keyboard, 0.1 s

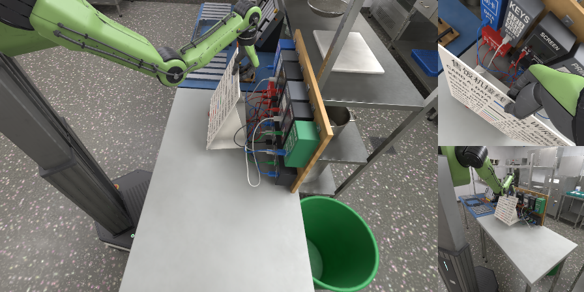R 80 510 744, -52 86 0, 86 51 6, 0, tips 15 39 124, 22 52 125, 5 51 123, -12 49 121. Base. Camera 1628, 2 79 61, 100 -2 0

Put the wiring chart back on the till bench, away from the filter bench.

> d1 f7 s1
